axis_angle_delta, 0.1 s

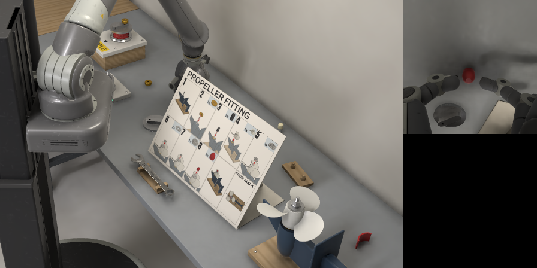R 400 391 29, 0 -1 -100, 79 -61 0, 33, tips 0 -29 158, 30 124 157, 0 27 160, -30 123 159. Base. Camera 318 -1370 1308, 6 78 -62, 100 -3 5

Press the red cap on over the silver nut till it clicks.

position: 0.0 0.0 -1.5; rotation: 0.68 -0.72 0.10 0.2; gripper: 3.3; thumb: 0.0 0.0 0.0; index: 0.0 0.0 0.1; middle: 0.0 0.0 0.0; ring: 0.0 0.2 -0.2
base: 0.0 0.0 0.0
